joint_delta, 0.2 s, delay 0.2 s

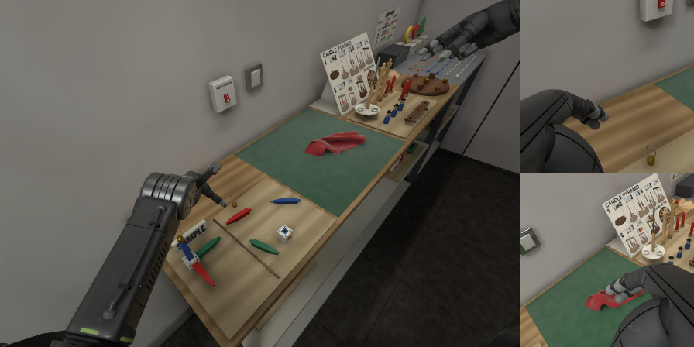R joints 116 70 -81 127 83 -77 120, 475 -200 1293, 33 67 -67, 76 -61 -23, 81, tips 13 -11 103, 20 89 104, 5 90 105, -9 33 56, -18 32 50. L joints 48 63 -48 104 60 -50 63, 583 265 1041, 15 -50 -85, -97 -26 -1, 81, tips 13 11 103, 20 -89 104, 5 -89 105, -8 -34 56, -18 -32 50. Torso joints 791. Camera 151 293 1460, 70 -25 -67, -40 -91 -7

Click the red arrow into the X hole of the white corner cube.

R500501500501500500500500t500500500i500500500m500500500r500500500l501500500 L480424512463462476466500t500500500i500500500m500500500r500500500l500500500
